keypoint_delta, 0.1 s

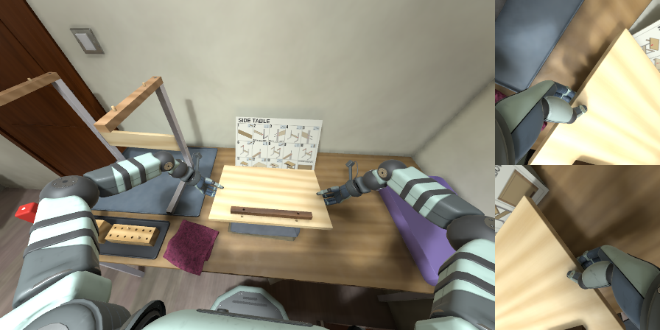R 295 603 366, -95 31 10, 31 95 2, 9, tips 16 39 103, 18 61 106, 3 59 105, -11 58 102. L -120 603 401, 95 29 -7, 29 -95 -9, 8, tips 16 -40 102, 16 -63 105, 2 -60 105, -10 -59 102. Base. Head 6 48. Camera 719, -1 75 66, 100 1 0

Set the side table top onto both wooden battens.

R522484496502508502497492503t501536472i499467485m501483493r501493498 L518483496498509503503493503t502466472i501533486m501516493r501506498 B500500500
